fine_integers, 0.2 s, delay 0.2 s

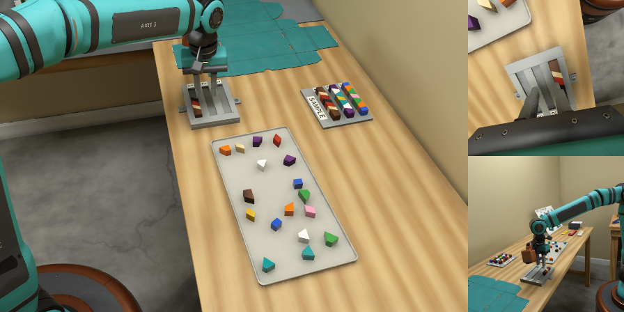R 682 177 70, 0 0 -100, -87 49 0, 29. Camera 215 -580 758, 41 55 -73, 80 -60 0
68214,17691,6958,15811,-27114,-43,2896

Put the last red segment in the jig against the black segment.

72342,6477,7191,11651,-29176,2,2896
